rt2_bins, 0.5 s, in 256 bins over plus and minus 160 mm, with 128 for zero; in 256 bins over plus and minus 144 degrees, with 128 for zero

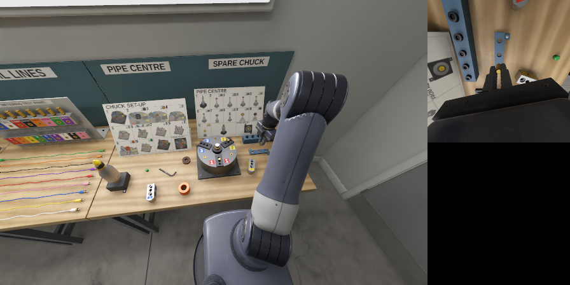R 500 -164 94, 0 0 -100, -94 -34 0, 11. Base. Head -5 50. Camera 18 146 699, 64 -6 -77, -9 -100 0

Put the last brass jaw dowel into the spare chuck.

0 130 230 171 128 128 128 255 128 128 128 128 128
